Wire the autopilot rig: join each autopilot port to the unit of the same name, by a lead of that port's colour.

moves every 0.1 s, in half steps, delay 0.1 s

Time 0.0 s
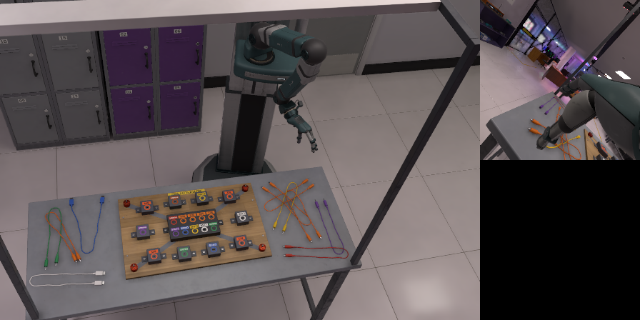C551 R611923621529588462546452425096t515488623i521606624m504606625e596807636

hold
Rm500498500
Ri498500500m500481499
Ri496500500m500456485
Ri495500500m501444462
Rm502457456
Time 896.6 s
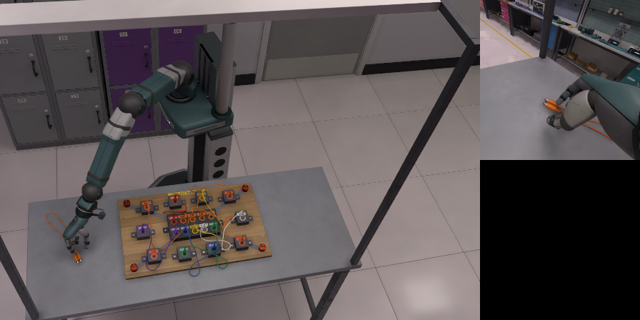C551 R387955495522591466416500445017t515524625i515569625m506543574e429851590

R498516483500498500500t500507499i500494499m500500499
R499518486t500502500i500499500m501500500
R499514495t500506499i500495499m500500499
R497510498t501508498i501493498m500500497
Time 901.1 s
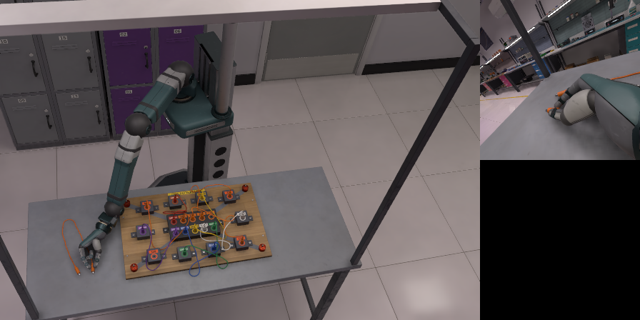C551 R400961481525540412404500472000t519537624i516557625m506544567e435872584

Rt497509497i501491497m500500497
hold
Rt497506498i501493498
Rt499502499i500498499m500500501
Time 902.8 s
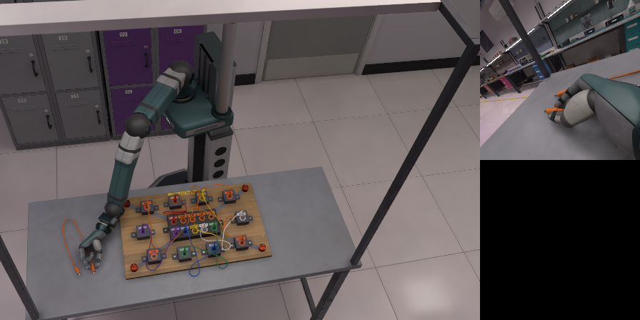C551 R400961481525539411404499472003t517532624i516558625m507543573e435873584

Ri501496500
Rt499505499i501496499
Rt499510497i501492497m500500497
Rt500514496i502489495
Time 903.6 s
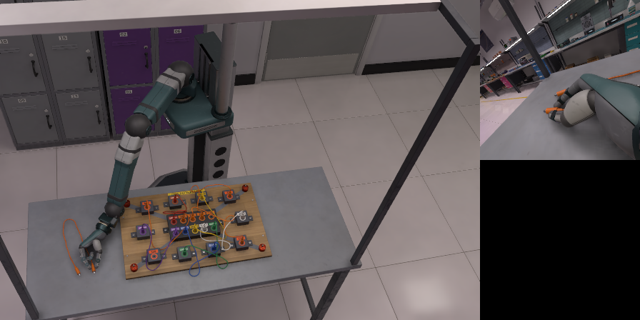C551 R400962481525539411404500472001t517534624i517555625m506543570e435873584

hold
Rm500500497
R499500502502500501500
R501478503504498505500t499513496i501488496m500500497
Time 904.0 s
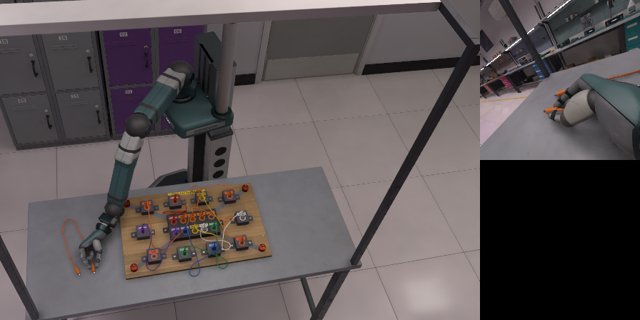C551 R400962481525539411404500472001t517534624i517556625m506544567e435873584

R503454502508496510500m500500497
R507436504512492519500t500512496i501489496
R511432504517488526500t500508498i501493498m500501498
R516434505521486528500t500506499i501495499
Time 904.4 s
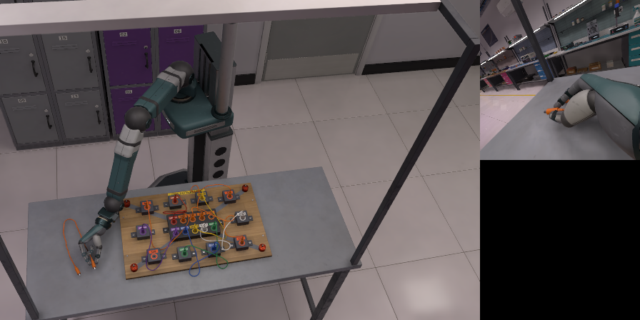C551 R401953482525547416406492468001t515534624i516556625m507544564e435864584

R520440502521484528500i501494498m500501500
R524450502521484528500i501494498m500500501
R527458502519482527500
R530468501519482527500
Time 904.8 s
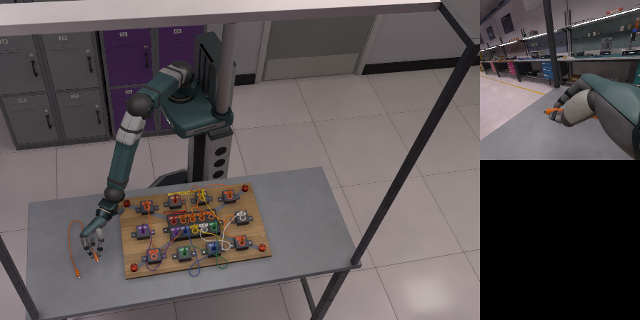C551 R405941483522564426413479456002t515533625i516556625m507545564e437849587

R531474502519480527500
R531476502519480527500
R534478501517480526500
R535482500517480526500
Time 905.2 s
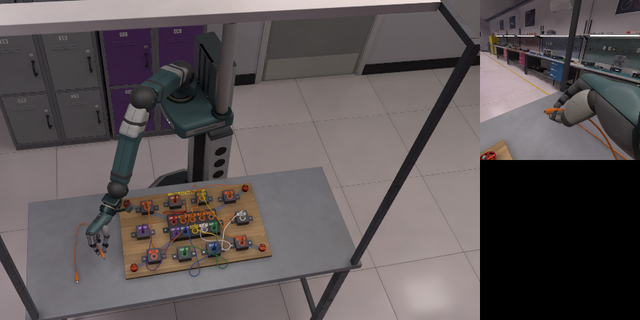C551 R411936484517577439426469441002t515533625i516556625m507545564e441840589

R535482500516478528500
R534482501516478528500
R536482502517478526500
R537482501515478525500
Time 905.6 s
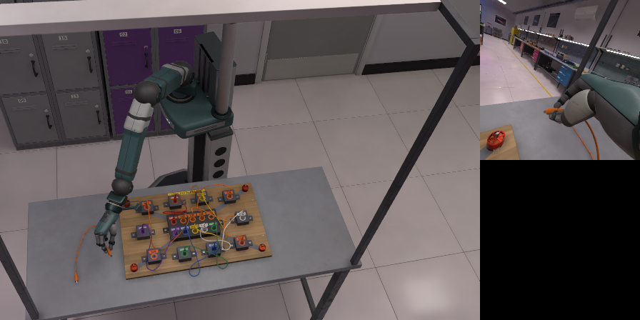C551 R418933485509586450443464426002t515533625i516556625m507545564e444835590

R537484501515476525500
R538486502515476525500
R538486502515476525500
R540488503513476526500
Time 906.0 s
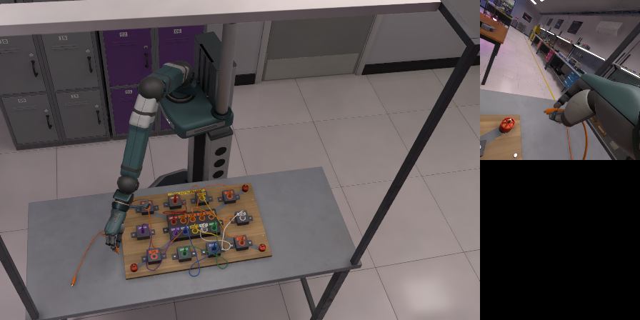C551 R425930486499592461463464414002t515533625i516556625m507545564e448830591

R543492502513474526500
R545496503514474524500
R546498504514474524500
R550500506512474523500
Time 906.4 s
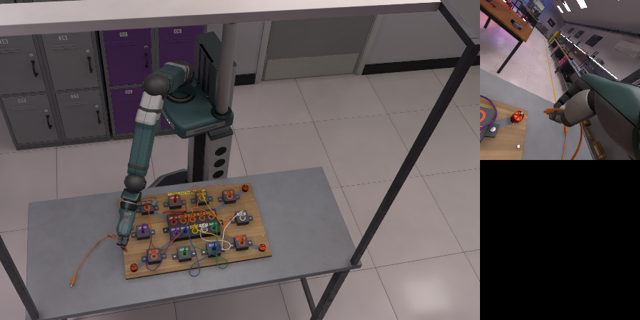C551 R433929486488594469487468406002t515533625i516556625m507545564e453827592

R550502506509472524500
R553504505509472524500
R553506508510472522500
R553508508510472522500
